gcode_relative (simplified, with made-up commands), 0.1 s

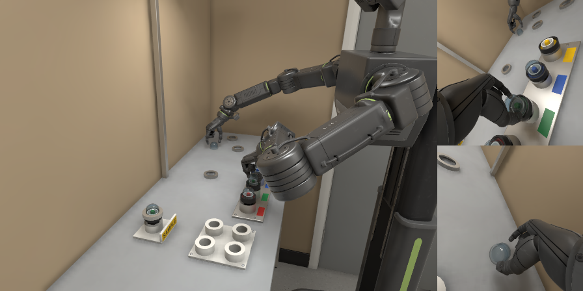R 585 -440 36, 0 0 -100, 86 50 0, 30, tips 13 10 104, 13 69 106, 6 36 62, -8 34 55, -18 32 50. L 380 -11 79, 0 0 -100, -79 61 0, 19, tips 13 -17 104, 13 -61 105, 6 -37 53, -8 -36 47, -18 -35 43. Base. Camera 376 892 547, 13 -92 -37, -99 -14 1

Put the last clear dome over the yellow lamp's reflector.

T1 G91 G1 X1.1 Y0.0 Z-3.9
T2 G91 G1 X0.4 Y-0.4 Z-1.6 A0.0 B0.0 C0.0 S4.1
